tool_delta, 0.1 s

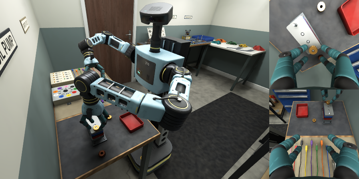R -223 372 681, 34 75 -56, -85 0 -52, 71, tips 19 -44 130, 19 43 131, -19 43 131, -19 -44 131. L -152 442 382, 1 100 1, 100 -1 -4, 32, tips 19 25 131, 19 -24 131, -19 -25 131, -19 24 131. Base. Camera 546, 3 54 84, 100 -5 0

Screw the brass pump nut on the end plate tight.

R500500500500500500499t500500500i500500500m500500500r500500500 L499499502500500471491t500496501i500506500m500508501r500495500 B500500500
